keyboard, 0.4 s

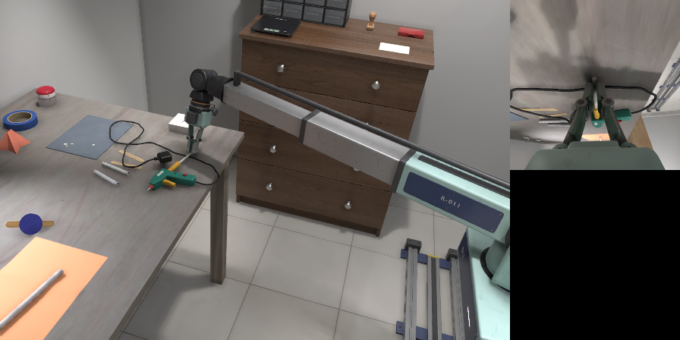R -158 827 1257, -16 94 -30, 89 0 -46, 6. Base. Camera 855, 3 58 81, 100 -6 0

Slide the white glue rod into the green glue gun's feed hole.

> a2 s3 x6
